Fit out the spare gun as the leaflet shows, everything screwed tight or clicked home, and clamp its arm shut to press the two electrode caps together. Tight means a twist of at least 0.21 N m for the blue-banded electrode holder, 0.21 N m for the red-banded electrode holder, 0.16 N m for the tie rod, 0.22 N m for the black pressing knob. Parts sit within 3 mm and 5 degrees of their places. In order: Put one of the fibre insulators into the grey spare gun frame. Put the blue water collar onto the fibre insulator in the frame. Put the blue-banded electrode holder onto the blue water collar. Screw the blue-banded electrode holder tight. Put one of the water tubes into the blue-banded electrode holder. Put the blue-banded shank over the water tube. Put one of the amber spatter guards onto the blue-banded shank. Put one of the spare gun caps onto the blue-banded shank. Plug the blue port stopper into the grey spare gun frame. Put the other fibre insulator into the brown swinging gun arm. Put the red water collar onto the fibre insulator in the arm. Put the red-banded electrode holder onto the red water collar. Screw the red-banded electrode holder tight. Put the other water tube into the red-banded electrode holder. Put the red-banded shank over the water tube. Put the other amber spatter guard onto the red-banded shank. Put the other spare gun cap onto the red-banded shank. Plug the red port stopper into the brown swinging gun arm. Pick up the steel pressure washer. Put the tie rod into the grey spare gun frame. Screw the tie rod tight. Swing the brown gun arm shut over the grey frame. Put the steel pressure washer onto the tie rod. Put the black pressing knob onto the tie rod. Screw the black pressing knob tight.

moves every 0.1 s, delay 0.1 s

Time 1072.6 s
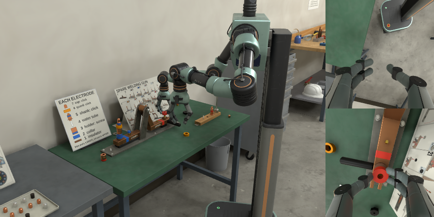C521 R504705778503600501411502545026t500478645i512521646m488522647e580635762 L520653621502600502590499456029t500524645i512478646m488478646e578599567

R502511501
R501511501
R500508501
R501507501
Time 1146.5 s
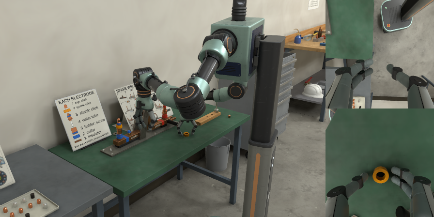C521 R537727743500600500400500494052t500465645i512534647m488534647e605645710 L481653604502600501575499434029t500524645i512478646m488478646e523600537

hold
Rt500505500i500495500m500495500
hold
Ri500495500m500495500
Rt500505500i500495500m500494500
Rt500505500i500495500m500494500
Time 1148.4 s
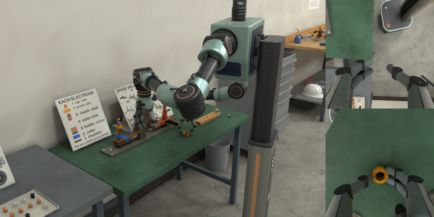C521 R537724744500600500400500494027t500477645i512521646m488521647e606645709 L481653604502600501575499434029t500524645i512478646m488478646e523600537

R492468510m500489497
R485460517i500491497
R481454522t500513496
R479453523
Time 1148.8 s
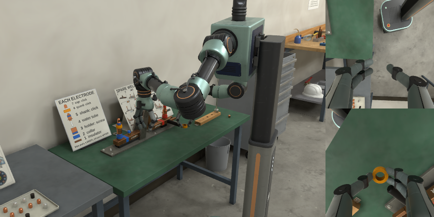C521 R532709749500600500400500494027t500477645i512521646m488521647e602644714 L481653603502600501575499434029t500524645i512478646m488478646e523600537

R479454523
R478454525
R476458527
R473464531
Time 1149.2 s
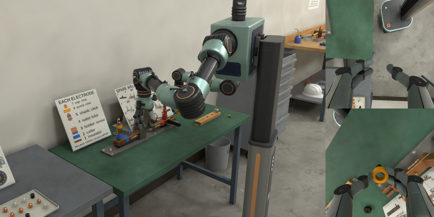C521 R523690759500600500400500494026t500478645i512521646m488521647e592641725 L481653604502600501575499434029t500524645i512478646m488478646e523600537

R469471534
R466477538
R470487533
R478497524500500500500
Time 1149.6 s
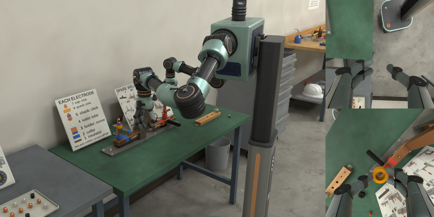C521 R509679774501600500400501494026t500478645i512521646m488521647e576632737 L481653604502600501575499434029t500524645i512478646m488478646e523599537

R488503513
R496501505
R501499501
R502499500
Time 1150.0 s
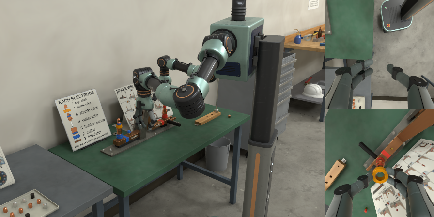C521 R504679779501600500400501494026t500478645i512521646m488521647e572629739 L481653604502600501575499434029t500524645i512478646m488478646e523599536

hold
hold
hold
hold
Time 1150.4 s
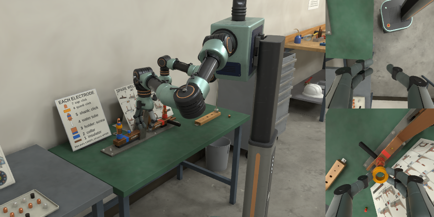C521 R504680779501600500400501494026t500478645i512521646m488521647e573629739 L481653604502600501575499434029t500524645i512478646m488478646e523599537

R501507499501500500500
R500513499501500499500
R500513499
R500509500
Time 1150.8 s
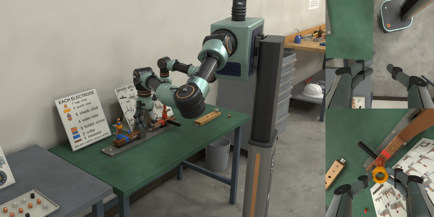C521 R504683779502600501400502494026t500478645i512521646m488521647e572629738 L481653604502600501575499434029t500524645i512478646m488478646e523599537

R501507500501500500500
R502505500
R502503500
hold
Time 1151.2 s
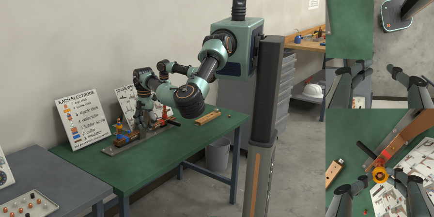C521 R504686779502600502400502494026t500478645i512521646m488521647e572629738 L481653604502600501575499434029t500524645i512478646m488478646e523599537

hold
hold
R501506500t500521492i500485495m500483494
R501512500t500531485i500477491m500475490
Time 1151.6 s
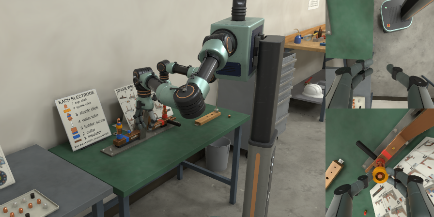C521 R504688779502600502400502494026t500478645i512521646m488521647e572629738 L481653604502600501575499434029t500524645i512478646m488478646e523599537

R501515500t500531484i500476490m500474489
R501515500t500531484i500476490m500473489
R501514500
R501513500
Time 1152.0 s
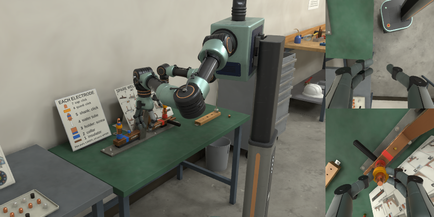C521 R504694779502600502400502494025t500479645i512520646m488521647e571629738 L481653604502600501575499434029t500524645i512478646m488478646e523599537

R501511500
R501509500
R501508500
R501511500
